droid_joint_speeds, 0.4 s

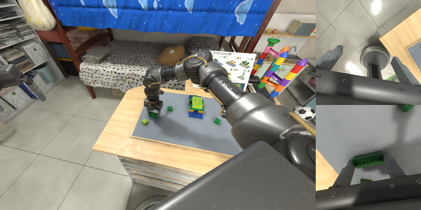R joints 89 20 -119 71 -62 9 12, 604 -237 29, 0 0 -100, -76 -65 0, 63. L joints 130 20 -130 79 -74 41 142, 591 259 360, 0 0 -100, 0 -100 0, 110. Torso joints 734. Base. Head -26 46. Camera 123 -35 651, 63 -30 -72, -44 -90 0

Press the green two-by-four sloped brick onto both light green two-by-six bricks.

[0.07, 0.03, 0.03, 0.07, -0.06, 0.01, 0.04, 0.54, 0.00, 0.00, 0.00, 0.01, 0.00, 0.00, 0.00, 0.00, 0.000, 0.000, 0.000, 0.000, 0.00, 0.00]
